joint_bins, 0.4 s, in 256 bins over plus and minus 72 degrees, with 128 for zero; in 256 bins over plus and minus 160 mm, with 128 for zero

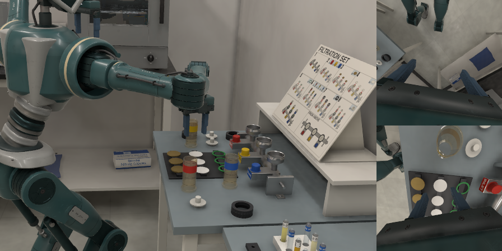R joints 81 79 -84 120 -94 89 -30, 368 -349 856, 0 -1 -100, 95 -32 1, 56. L joints 144 49 -103 116 -46 101 -113, 308 185 1120, 0 0 -100, 0 100 0, 110. Torso joints 309. Base. Camera -724 -1324 1391, 69 64 -33, 69 -72 5

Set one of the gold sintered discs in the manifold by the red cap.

118 134 124 149 118 119 173 130 128 128 128 128 128 128 128 255 128 128 128 128
